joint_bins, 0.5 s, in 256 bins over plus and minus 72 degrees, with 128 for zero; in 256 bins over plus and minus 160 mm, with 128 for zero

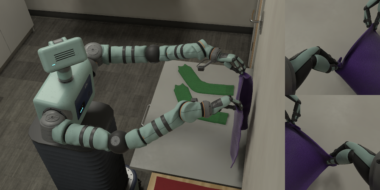R joints 94 28 -41 46 47 -30 33, 795 -51 1262, 74 28 -62, 58 22 79, 0, tips 13 34 106, 19 44 106, 4 44 107. L joints 84 34 -25 54 55 -36 17, 791 148 1262, 74 -26 -62, -58 20 -79, 0, tips 12 -33 105, 18 -40 105, 3 -40 105. Torso joints 252. Base. Camera 786 -986 2320, -25 64 -73, 96 27 -10

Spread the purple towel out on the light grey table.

128 128 128 128 128 128 128 0 128 128 128 128 128 128 128 128 128 128 128 128 128 128 128 128 0 128 128 128 128 128 128 128 128 128 128 128 128 128
